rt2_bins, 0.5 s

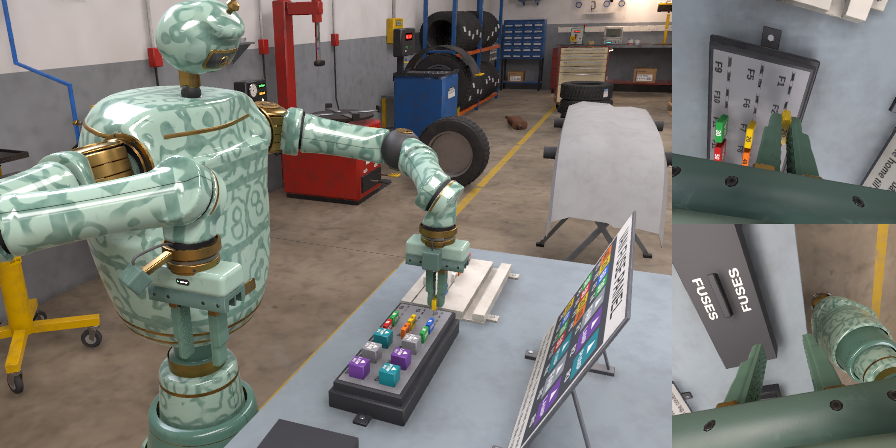R 355 -384 221, -1 0 -100, -100 -7 1, 40. L 508 118 100, 0 1 -100, 100 1 0, 7. Base. Camera 819 -911 618, -43 84 -32, 90 44 -3

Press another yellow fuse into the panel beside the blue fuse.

0 128 128 128 128 128 128 163 129 127 122 128 128 128 254 128 128 128
